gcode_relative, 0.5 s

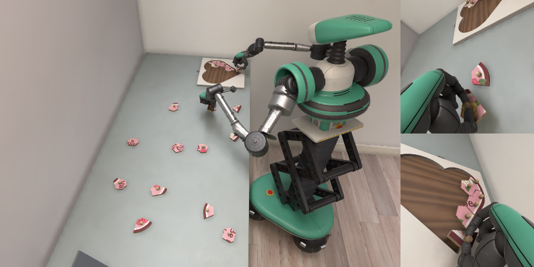R 628 135 864, 0 1 -100, 90 43 1, 2, tips 17 34 106, 19 57 108, 7 44 66, -10 42 59, -22 41 53. L 343 460 870, 0 0 -100, -99 12 0, 2, tips 18 -34 107, 18 -56 108, 6 -44 67, -10 -42 59, -22 -40 54. Base. Camera -812 1006 1942, 65 -28 -70, -39 -92 0

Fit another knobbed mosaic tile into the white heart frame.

T1 G91 G1 X0.8 Y5.4 Z-16.6 A0.4 B0.9 C-0.5 S0.0
T2 G91 G1 X0.0 Y0.0 Z0.0 A0.0 B0.0 C0.0 S0.0
